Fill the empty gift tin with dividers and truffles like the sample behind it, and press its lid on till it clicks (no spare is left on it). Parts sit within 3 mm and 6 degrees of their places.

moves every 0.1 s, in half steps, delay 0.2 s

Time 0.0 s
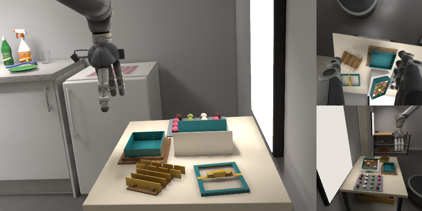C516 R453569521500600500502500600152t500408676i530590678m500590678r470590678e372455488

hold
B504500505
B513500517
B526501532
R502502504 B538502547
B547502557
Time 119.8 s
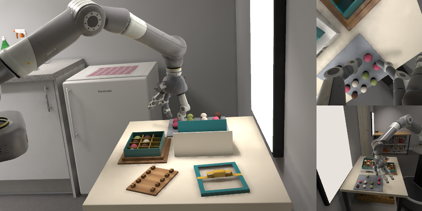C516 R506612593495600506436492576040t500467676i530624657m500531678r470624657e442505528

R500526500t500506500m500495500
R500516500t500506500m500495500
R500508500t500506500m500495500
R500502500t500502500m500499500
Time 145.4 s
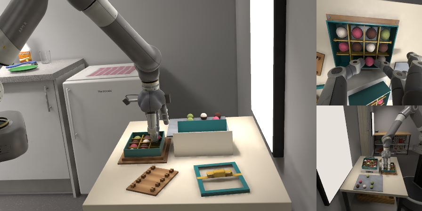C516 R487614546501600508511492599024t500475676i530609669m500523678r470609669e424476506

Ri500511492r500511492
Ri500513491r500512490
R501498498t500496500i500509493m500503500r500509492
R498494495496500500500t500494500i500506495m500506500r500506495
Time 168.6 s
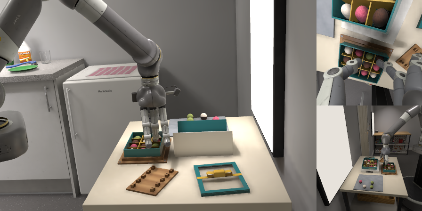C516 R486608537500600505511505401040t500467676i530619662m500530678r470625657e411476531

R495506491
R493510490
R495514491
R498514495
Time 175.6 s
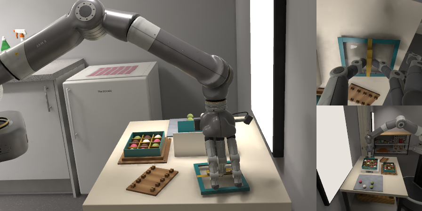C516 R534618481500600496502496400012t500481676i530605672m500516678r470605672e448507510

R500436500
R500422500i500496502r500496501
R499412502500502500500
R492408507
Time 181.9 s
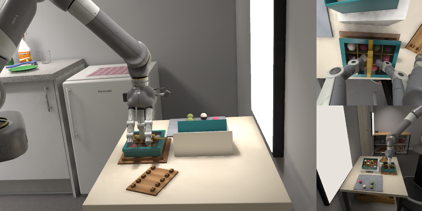C516 R478611544501600498488498401033t500472676i530624658m500528680r470624657e404476539

R499504502
R498486504
R499462502t500493502
R501438498t500504499
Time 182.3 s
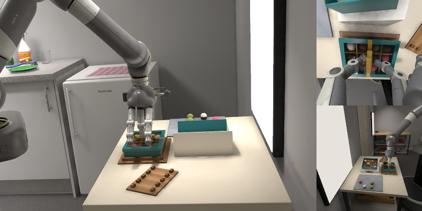C516 R477610544500600498488498401034t500467678i530625657m500525679r470624657e404476538

R496422498t500509497
R493412497t500509497
R485408493t500506498
R475414488
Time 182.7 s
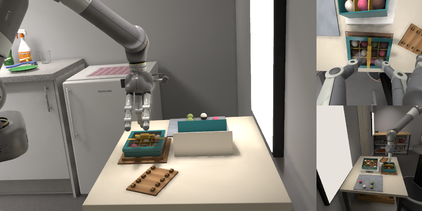C516 R477596544501600497488497401032t500469677i530625657m500525679r470624657e398471534

R467426485
R464440483
R466456484
R475474488
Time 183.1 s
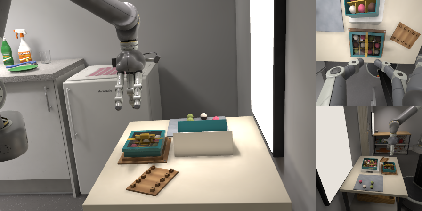C516 R472579542501600497488498401029t500473676i530625657m500525679r470624657e387462524

R485488495
R493498497t500501500
hold
hold
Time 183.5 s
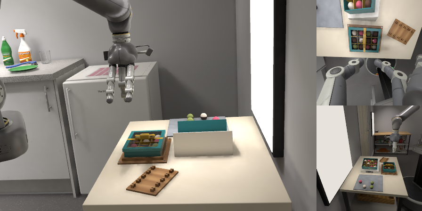C516 R466572539501600497488497401029t500473676i530625657m500525679r470624657e381459515

hold
hold
hold
hold
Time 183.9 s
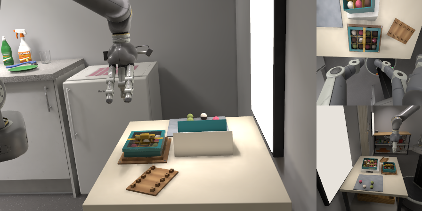C516 R466572539500600497488497401028t500474676i530625657m500525679r470624657e381459515

hold
hold
hold
hold
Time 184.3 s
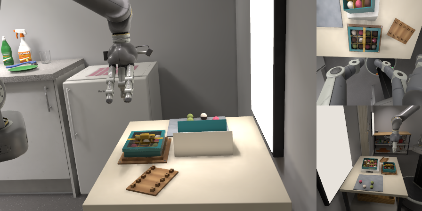C516 R466572539500600497488497401028t500474676i530625657m500525679r470624657e381459515

hold
hold
hold
hold
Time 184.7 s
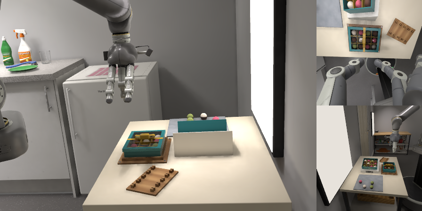C516 R466572539500600497488497401028t500474676i530625657m500525679r470624657e381459515

done
